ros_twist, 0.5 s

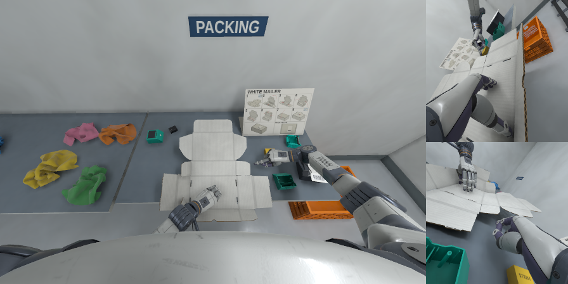R 506 -293 834, 6 41 -91, 15 90 42, 0, tips 33 78 94, 28 107 124, 6 40 64, -10 38 59, -22 38 54. L 318 16 816, 33 0 -94, -50 85 -18, 96, tips 14 13 123, 21 -106 124, 4 -106 126, -13 -107 122, -28 -105 102. Base. Head 0 53. Camera 124 -1 1557, 60 0 -80, 0 -100 0

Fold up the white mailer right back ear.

right_twist: {linear: {x: -0.003, y: 0.010, z: -0.016}, angular: {x: 0.04, y: -0.01, z: 0.00}}
right_gripper: {position: 0.000}
right_thumb: {thumb_x: 0.000, thumb_y: 0.000, thumb_z: 0.000}
right_index: {index_x: 0.000, index_y: 0.000, index_z: 0.000}
right_middle: {middle_x: 0.000, middle_y: 0.000, middle_z: 0.000}
right_ring: {ring_x: 0.000, ring_y: 0.000, ring_z: 0.000}
right_little: {little_x: 0.000, little_y: 0.000, little_z: 0.000}
left_twist: {linear: {x: -0.001, y: -0.001, z: 0.000}, angular: {x: 0.01, y: -0.04, z: 0.00}}
left_gripper: {position: 0.096}
left_thumb: {thumb_x: 0.002, thumb_y: -0.001, thumb_z: 0.001}
left_index: {index_x: 0.000, index_y: 0.000, index_z: 0.000}
left_middle: {middle_x: 0.000, middle_y: -0.002, middle_z: -0.002}
left_ring: {ring_x: 0.000, ring_y: 0.000, ring_z: 0.000}
left_little: {little_x: 0.000, little_y: 0.000, little_z: 0.000}
cmd_vel: {linear: {x: 0.000, y: 0.000}, angular: {z: 0.000}}
head: {pan: 0.00, tilt: 0.00}
